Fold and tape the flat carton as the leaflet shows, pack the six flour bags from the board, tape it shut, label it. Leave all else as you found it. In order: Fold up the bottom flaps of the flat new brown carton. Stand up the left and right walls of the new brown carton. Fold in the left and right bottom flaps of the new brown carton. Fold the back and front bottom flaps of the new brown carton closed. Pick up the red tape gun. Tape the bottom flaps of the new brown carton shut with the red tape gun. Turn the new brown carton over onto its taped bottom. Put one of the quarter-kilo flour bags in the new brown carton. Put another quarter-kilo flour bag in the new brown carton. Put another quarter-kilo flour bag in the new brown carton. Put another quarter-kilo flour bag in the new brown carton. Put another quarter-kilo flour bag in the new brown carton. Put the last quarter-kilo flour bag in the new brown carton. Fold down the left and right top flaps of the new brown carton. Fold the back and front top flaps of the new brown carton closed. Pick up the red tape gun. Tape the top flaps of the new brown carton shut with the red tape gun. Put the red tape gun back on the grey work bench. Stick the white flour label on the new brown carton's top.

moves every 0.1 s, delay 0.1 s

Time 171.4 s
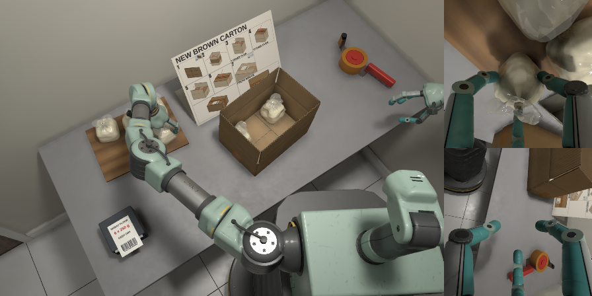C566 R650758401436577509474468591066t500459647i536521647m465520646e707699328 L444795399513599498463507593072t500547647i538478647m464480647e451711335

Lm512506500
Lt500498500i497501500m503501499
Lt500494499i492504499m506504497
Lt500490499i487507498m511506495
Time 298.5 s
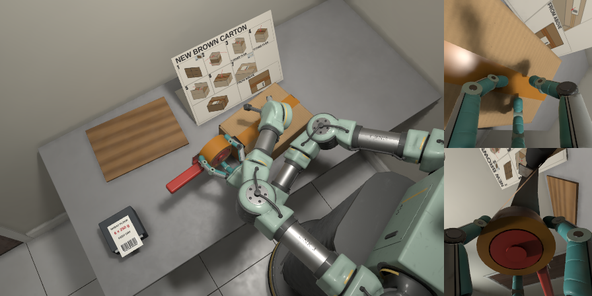C566 R494758360434501575438556445099t500443647i546529647m446529646e576734365 L544772401509587549478454586042t500530646i524487646m474485647e520709305

R497504496498500502500t498523497i466490493m545473488 Li504496502
R507505505t498523497i467489493m546474488 Li505495503
R514505511t498522497i467488493 Li506495503
R518506515t498522497m546475488 Li507494503
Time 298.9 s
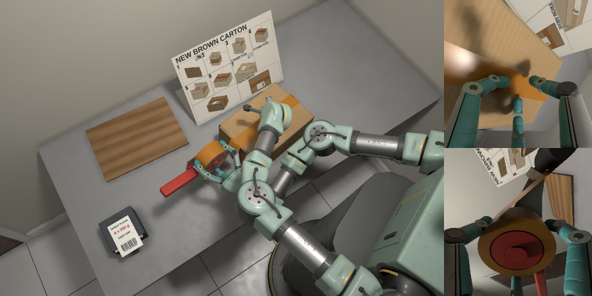C566 R491760357434500575436554444099t500444647i544532647m444528646e575734361 L544772401509587549478454586041t500530646i523488645m474485647e520709305

R518507515t498522497i467488493 Li507493503
R516511513t498522497i466487493 Li508493504
R512514510t498522498m547475489 Li508493504
R509517508t498521498i468483493m549477489 Li508492504
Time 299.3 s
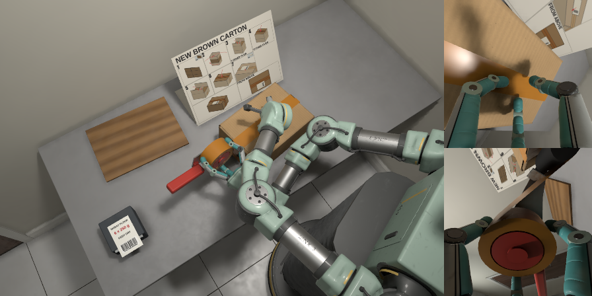C566 R496763361434501575436553443099t500445647i543534646m443528646e578737366 L544772401509587549478454586042t500530646i524487645m474485647e520709306

R507519506t498521498i469480493m550479489e502505498 L502503500500500500500i509492504
R505517505t498521498i469478493m551480489 Li510491504
R504513505t498520498i469477493
Rt498520498i470475493m552481489 L502503499i511490504
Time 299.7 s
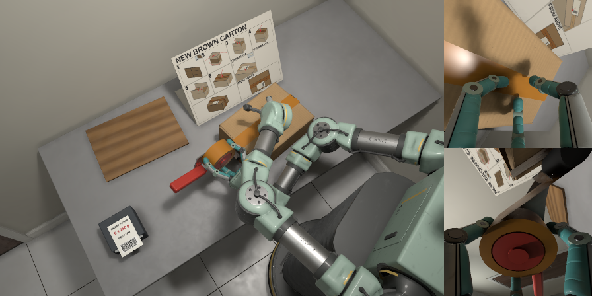C566 R497769362434501575436551443100t500447647i542537646m442527646e579739366 L544772401509587549478453586042t500530646i523487645m474485647e520709306

Rt498520497m552482489 Li512490504
R504501504t498520497i469473492
R504500504t498520497m553483489 Li513489504
Rt498520498i469472492
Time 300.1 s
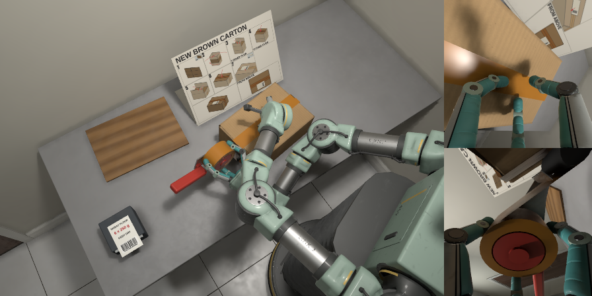C566 R497771362434501575436550443100t500447647i543536646m443529646e579740365 L544772401509586549479453586042t500530646i524487646m474485647e520709306

Rt498520498i469471492m553483489 Li514488504
Rt498520498m553484489
R502499503t498519497i468470491 Li515487504
R499499501t498519498i468469491m553484489
R494497496t498519497m553484488 Li515486504
R488495490t498519497i467469490m553484488 Li516486504
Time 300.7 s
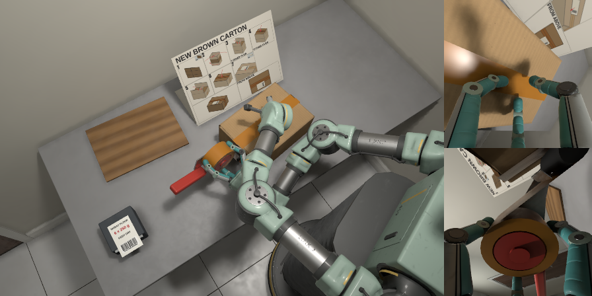C566 R497771362434501575435550442099t500448647i545536646m444531646e579740364 L544771401509586550479453586042t500530646i524487646m474485647e520709306

R483488485504500497500t498519497i465470490m552482487 L501503499499500499500
R480480482t498520497i462473490m551479486 L501502499498500499500
R481468483503500497500t498520498i458478491m548476486 L501495500496500499500i516486503
R484457485t498521498i454482491m544474486e485473491 L501485500496500499500
